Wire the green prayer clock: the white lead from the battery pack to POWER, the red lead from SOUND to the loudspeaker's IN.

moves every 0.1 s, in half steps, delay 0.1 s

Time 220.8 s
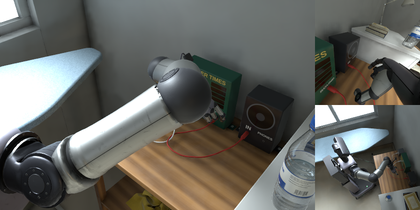C540 R534644414537586534568500427042t513502598i513577599m505537563r492534556e506577349

hold
hold
hold
hold
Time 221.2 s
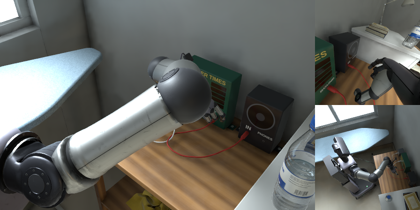C540 R534644414537586534568500427042t513502598i513577599m505537563r492534556e506577349

hold
hold
hold
hold
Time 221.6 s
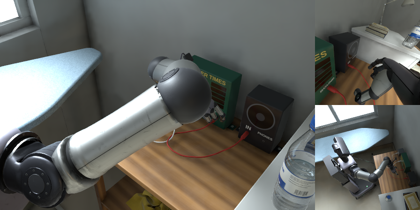C540 R534644414537586534568500427042t513502598i513577599m505537563r492534556e506577349

done
